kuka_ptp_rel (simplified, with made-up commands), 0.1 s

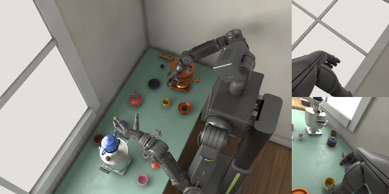R joints 32 65 -60 106 81 -35 0, 433 -211 243, -17 27 -95, 84 55 0, 34, tips 12 8 104, 13 71 105, 5 37 62, -9 34 56, -18 33 50. L joints 0 29 28 144 46 -46 81, 447 282 640, 68 -73 2, -70 -65 -30, 81, tips 13 10 103, 18 -89 104, 3 -90 105, -11 -90 102, -24 -88 86. Torso joints 922. Base. Camera 18 746 1748, 30 -45 -84, -90 -43 -9

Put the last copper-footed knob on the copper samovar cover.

R: PTP_REL {A1 0.03, A2 -0.03, A3 -0.01, A4 0.09, A5 -0.20, A6 -0.04, A7 0.22}
R: GRIP(34.2)
L: PTP_REL {A1 -0.11, A2 0.04, A3 0.15, A4 -0.07, A5 0.20, A6 0.11, A7 -0.08}
SET_base({forward 17.7, left -12.8, turn_left 1.57})
